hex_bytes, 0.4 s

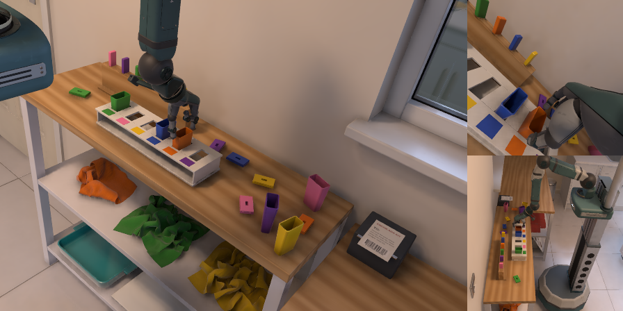R -39 631 979, 4 100 -4, 63 0 77, 38, tips 15 10 125, 15 82 125, 6 45 66. Camera 737, 9 58 81, 99 -15 0

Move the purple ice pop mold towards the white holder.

4C57B86F87F687DA5BB7D80188180180079B8008007F9862
